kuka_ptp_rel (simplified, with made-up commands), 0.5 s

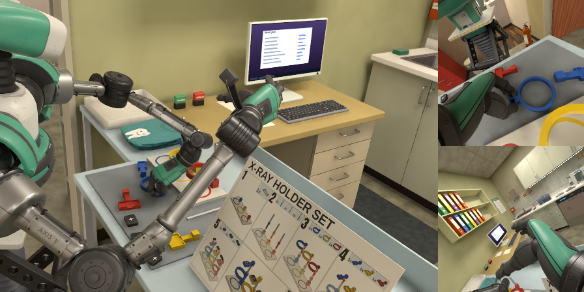R joints 60 34 -19 94 -77 52 -142, 559 -81 1291, -13 98 -16, 94 18 28, 96, tips 15 -12 123, 21 106 124, 4 106 125, -13 107 122, -28 104 102. L joints 79 40 -92 82 107 -104 -112, 402 212 846, -8 23 -97, 94 34 0, 14, tips 15 -31 125, 24 -60 126, 6 -61 125, -9 -40 59, -21 -41 54. Torso joints 269. Base. Camera 295 -970 1614, 21 87 -45, 98 -20 8

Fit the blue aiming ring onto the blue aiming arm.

R: PTP_REL {A1 0.11, A2 -0.02, A3 -0.04, A4 -0.02, A5 -0.05, A6 0.01, A7 0.08}
L: PTP_REL {A1 5.20, A2 5.22, A3 2.82, A4 3.26, A5 7.39, A6 -2.36, A7 8.59}
L: GRIP(0.3)
L: SET_ring({ring_x -0.1, ring_y -1.2, ring_z -2.3})
L: SET_little({little_x -0.5, little_y -0.4, little_z -2.3})
